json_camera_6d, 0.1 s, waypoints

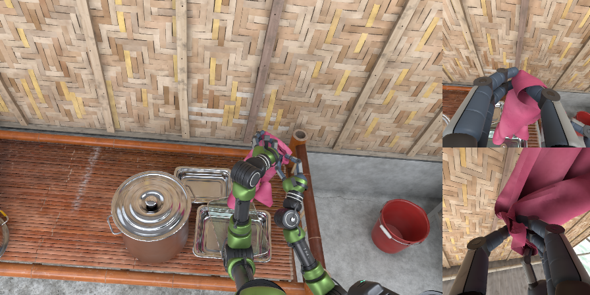R 240 35 1488, -27 -87 42, -92 36 16, 0, tips 0 -7 142, 12 8 144, -12 8 145. L 154 -41 1429, 3 -59 80, 100 8 3, 0, tips 0 5 146, 12 -5 147, -12 -3 148. Camera 1783, 7 -59 -80
{"right": {"position": [0.240, 0.035, 1.488], "rotation": [0.289, 0.339, 0.895, -0.919, 0.360, 0.161], "gripper": 0.000, "thumb": [0.000, -0.007, 0.142], "index": [0.012, 0.008, 0.144], "middle": [-0.012, 0.008, 0.145]}, "left": {"position": [0.154, -0.041, 1.429], "rotation": [0.085, -0.800, -0.595, 0.996, 0.084, 0.028], "gripper": 0.000, "thumb": [0.000, 0.005, 0.146], "index": [0.012, -0.005, 0.147], "middle": [-0.012, -0.003, 0.148]}}

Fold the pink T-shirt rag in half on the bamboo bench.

{"right": {"position": [0.262, 0.015, 1.471], "rotation": [0.176, 0.633, 0.754, -0.802, 0.537, -0.263], "gripper": 0.000, "thumb": [0.000, 0.014, 0.130], "index": [0.012, -0.010, 0.136], "middle": [-0.012, -0.009, 0.136]}, "left": {"position": [0.150, -0.038, 1.435], "rotation": [0.147, -0.863, -0.483, 0.980, 0.193, -0.048], "gripper": 0.000, "thumb": [0.000, -0.025, 0.126], "index": [0.012, 0.020, 0.134], "middle": [-0.012, 0.022, 0.133]}}
